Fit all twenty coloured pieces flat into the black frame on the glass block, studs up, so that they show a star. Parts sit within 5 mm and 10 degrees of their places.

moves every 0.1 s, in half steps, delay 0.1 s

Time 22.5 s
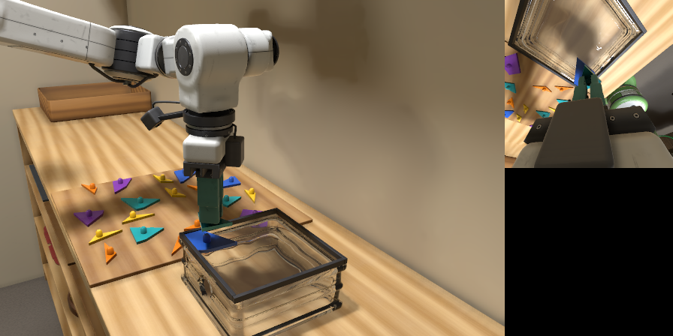C522 R488578389500600500489500401010e446528460

R511524471498472499500
R506522487498486499500
R501512496
hold
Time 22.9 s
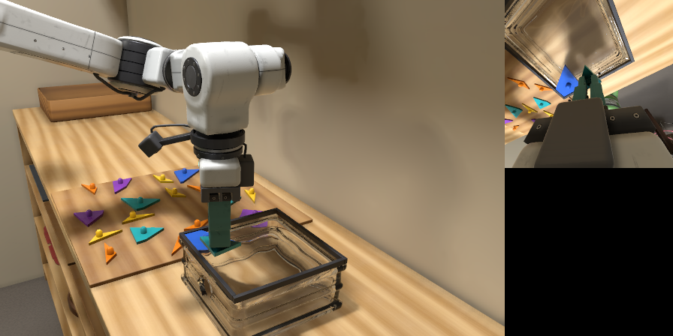C522 R491583382500600500513500401010e449532454

hold
R500500500
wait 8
R500502500
R500506500
R500510500
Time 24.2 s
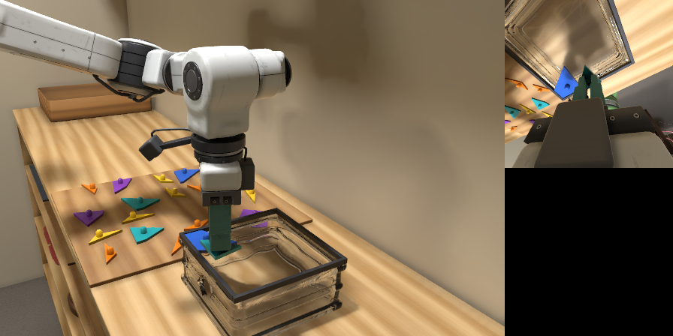C522 R491583382500600500513500401010e449533453

R500510500
R498510499
R497512500
R499512502
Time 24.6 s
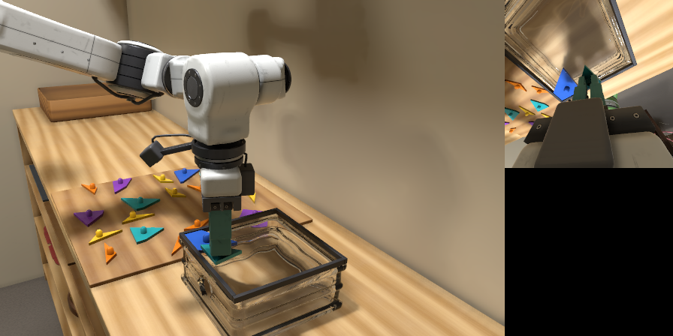C522 R491585382500600500513500401010e449534453

R499508502
R496504502
R493504502
R496504502
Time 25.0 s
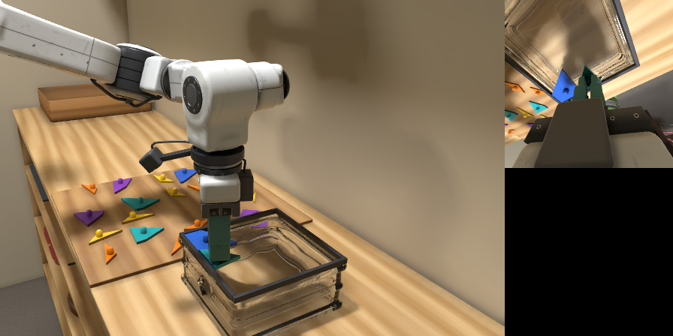C522 R490587383500600500513500401010e448535454

hold
hold
R500500500500500500511
hold
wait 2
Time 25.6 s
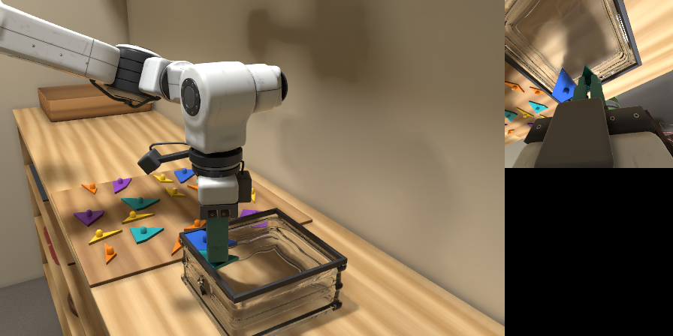C522 R490588383500600500513500401011e448536454

hold
hold
hold
hold
R500488500
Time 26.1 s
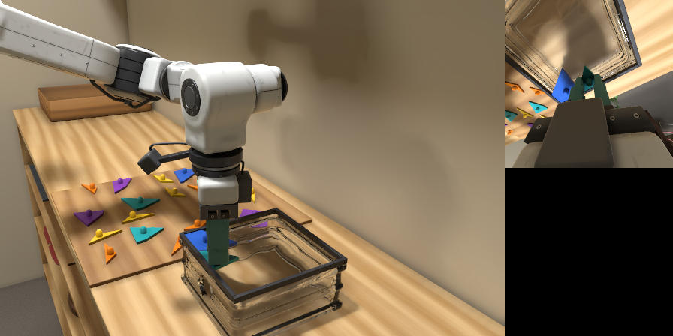C522 R490588383500600500513500401022e448536454

R496476505
R485470524e489482522
R470470548e469482544
R453478578e438492566
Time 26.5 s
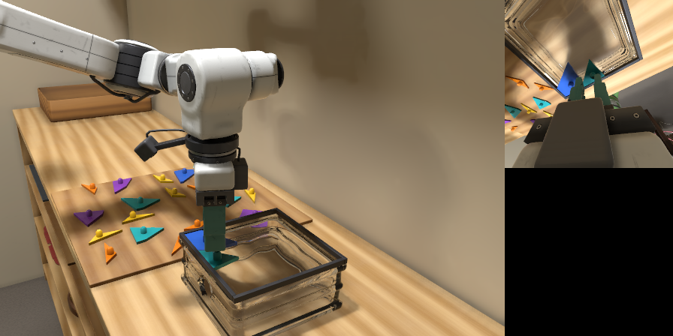C522 R489584385500600500513500401022e447534456

R441488599e412498578
R435498610e394498581
R433502613e384496575
R431506614e374494567
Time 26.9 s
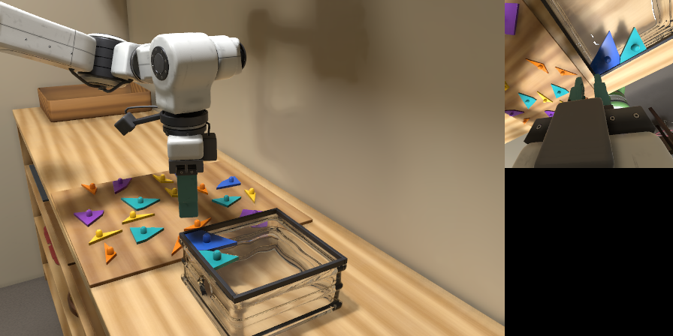C522 R475581407501600499513499401022e429532471

R431508614e369490558
R433512613e367488545
R433514613e364488533
R433514613e366484521
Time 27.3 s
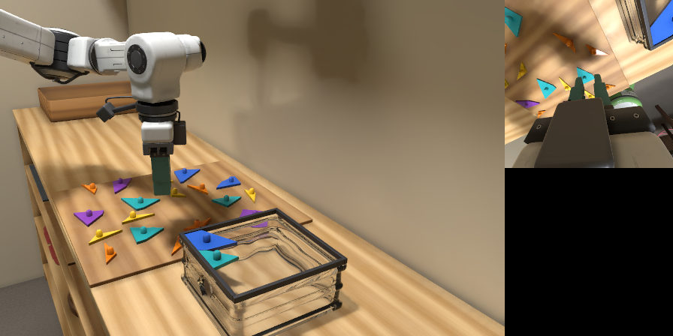C522 R461584431500600499513499401022e401531484

R433516613502500501500
R433518613
R434520611
R434524611e392484486
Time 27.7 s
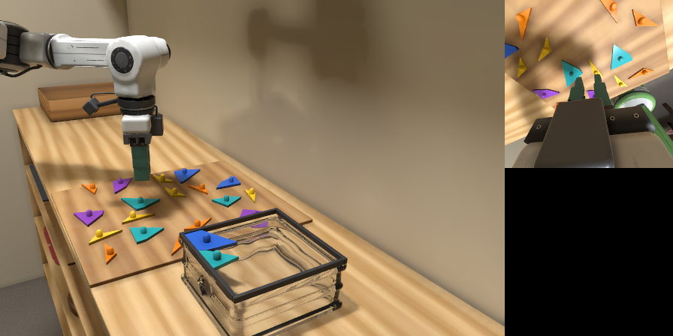C522 R446587455500600500513500401022e372528486

R434526611e406484482
R435528610e418488479
R439532602e434492479
R450534586
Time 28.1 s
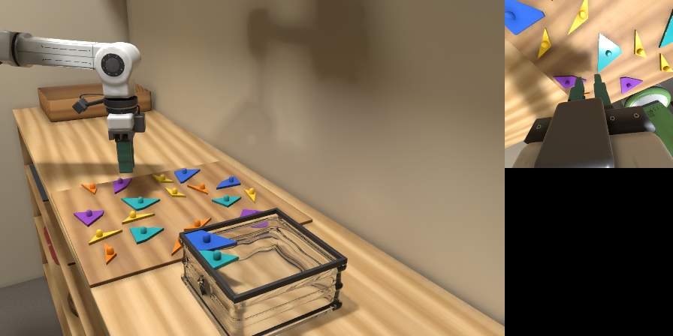C522 R432593478500600500513500401022e352525482

R462536565
R478532536
R490526515
R497514503
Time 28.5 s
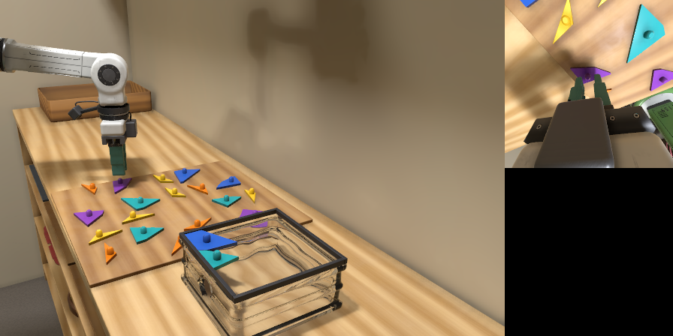C522 R425600490500600500513500401022e345526479

R500504500
hold
R501500498500502500500
hold
hold
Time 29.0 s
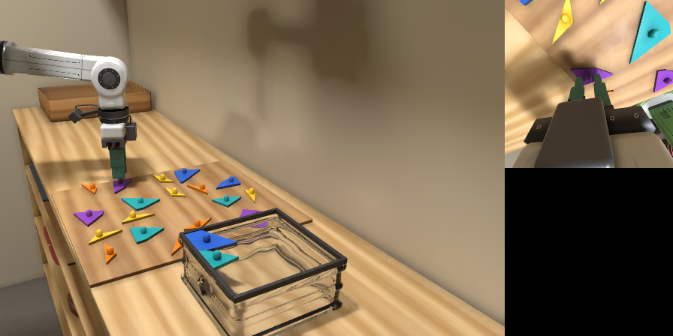C522 R425602490500600500513500401022e344527479

hold
R500506500
R500514500
R500518500
R500516500500500500478
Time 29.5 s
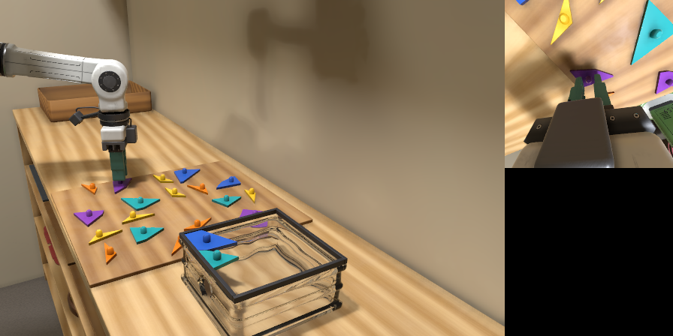C522 R425604490500600500512500401022e345528478

R498510499
R498504499
hold
R500500500
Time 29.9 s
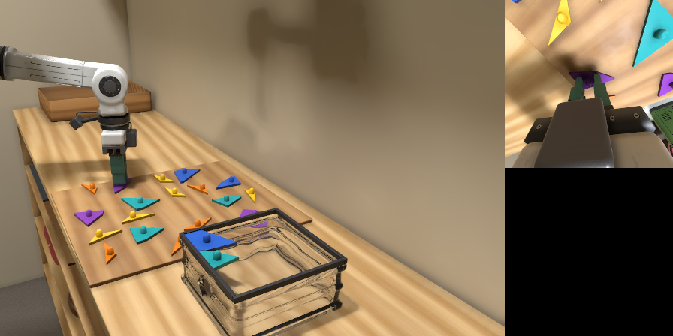C522 R425606490500600500512500401021e345530478

hold
hold
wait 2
R500490500
R503476497
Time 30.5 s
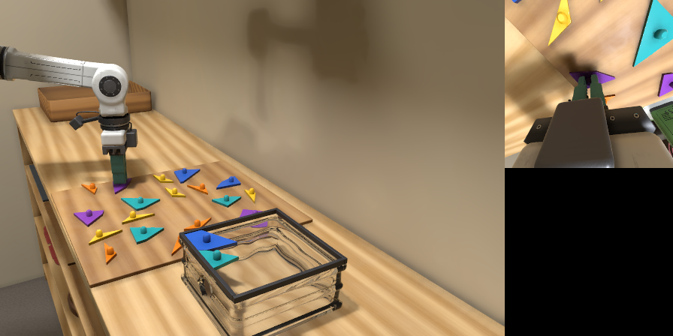C522 R425606490500600500512500401011e345530478

R508458484
R521446465e510474513
R538442438500498500500e527476520
R552444416500496500500e546486523
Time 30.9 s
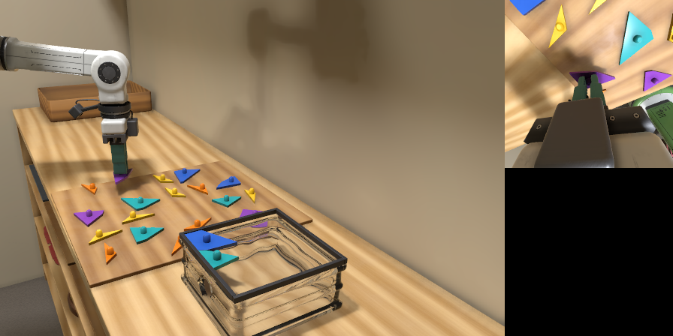C522 R428596485500600500513500401011e346526479

R559452401500494500500e563496524
R561458395
R564466392499496502500
R565472390497494500500
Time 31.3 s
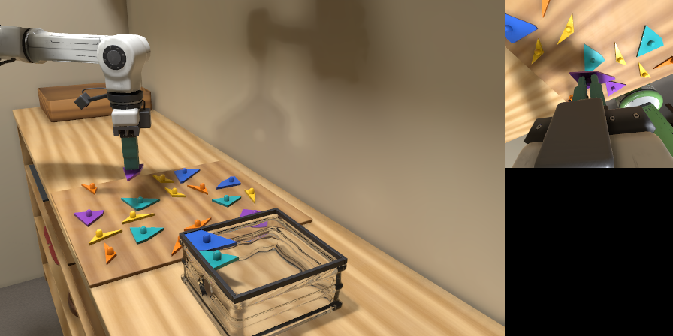C522 R441586464500600501516501401011e358524485

R566476389498494499500e616512510
R565478390
R565482390500496500500
R566484389500494500500
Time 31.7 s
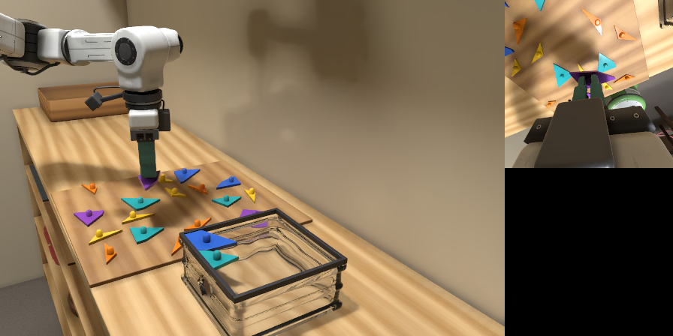C522 R455582441500600500519500402011e383527487

R566486389500494500500e638510468
R566488389e635506459
R566490389498496499500e630506446
R566492389498494499500e623508436
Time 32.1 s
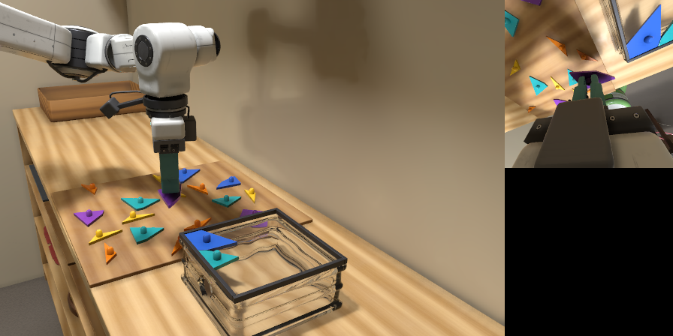C522 R469579417500600500523501403011e412529481

R566494389e618504426
R566498389500496500500e610500420
R565502390498494499500e600500414
R561506395e584498417
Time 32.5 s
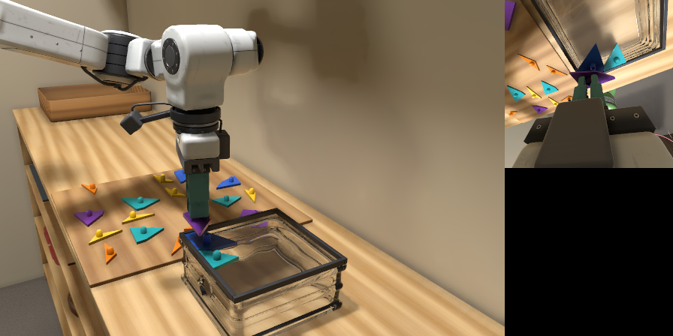C522 R483578394499600500527501404011e438530466

R553512411500496497500
R543514432
R527518458
R515518479
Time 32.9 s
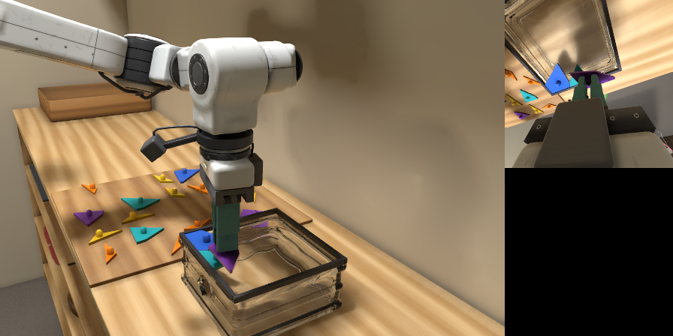C522 R493580377500600500529500404011e454530449

R505510491
R501502498500498500500
hold
R502500501
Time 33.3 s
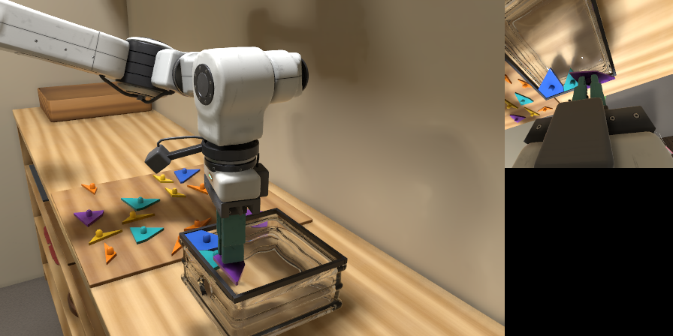C522 R495583374500600500530500405011e455532446

hold
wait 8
R502498501
R503500503
R503506503
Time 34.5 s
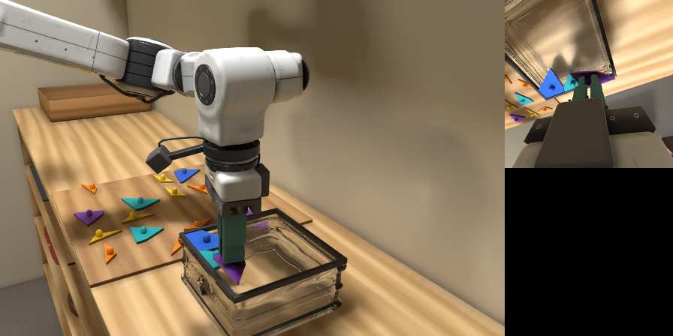C522 R495583375500600500530500405011e455532446

R502510501
R500512500
R498510499
R498510499
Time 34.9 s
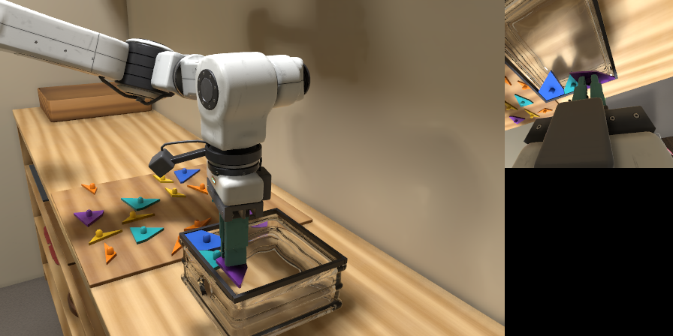C522 R496584375500600500530500405011e455533446

R500512500
R497510500
R494506498
R495502496
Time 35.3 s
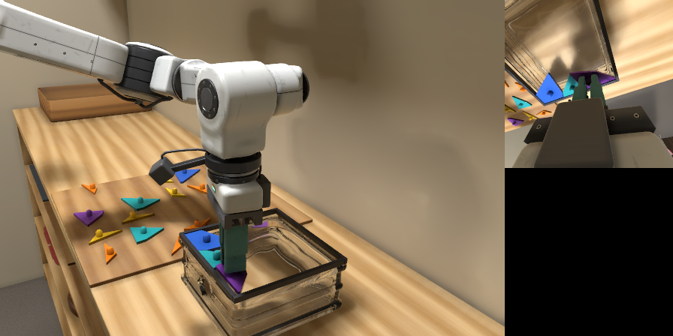C522 R495587375500600500530500405011e454534446

R497502497
R498502499
R498502499
hold
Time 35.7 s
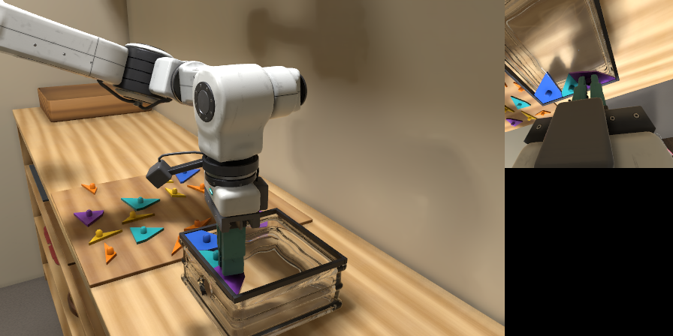C522 R495588375500600500530500405011e454534446

hold
R498500499500500500511
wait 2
R498500499499500502500
hold
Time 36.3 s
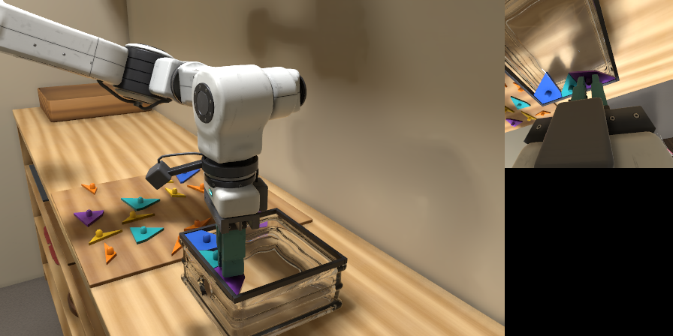C522 R495588374500600500530500404014e454534446

hold
hold
hold
R500488500
R499478504
